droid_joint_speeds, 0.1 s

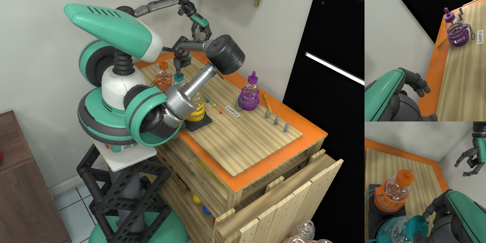R joints 135 11 -112 113 90 -39 58, 368 147 1072, 1 2 -100, 64 77 2, 20, tips 15 22 124, 15 69 126, 6 44 69, -10 40 61, -22 41 55. L joints 112 47 -106 53 129 -69 -49, 630 328 1095, 0 0 -100, -64 77 0, 40, tips 15 -19 124, 23 -74 125, 6 -74 125, -10 -40 66, -21 -39 59. Torso joints 281. Base. Camera -330 -858 1848, 44 61 -66, 82 -57 2

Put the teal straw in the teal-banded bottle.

[0.04, 0.15, 0.21, -0.09, 0.35, -0.22, -0.36, 0.78, 0.002, 0.029, 0.000, 0.000, 0.000, 0.000, 0.000, -0.001, 0.010, 0.000, 0.000, 0.000, -0.002, -0.001, 0.015, 0.00, 0.00, 0.00, -0.01, 0.00, 0.00, 0.00, 0.58, 0.000, 0.000, 0.000, 0.000, 0.000, 0.000, 0.000, 0.000, 0.000, 0.000, 0.000, 0.000, 0.000, 0.000, 0.000, 0.000, 0.000, 0.000, 0.00]
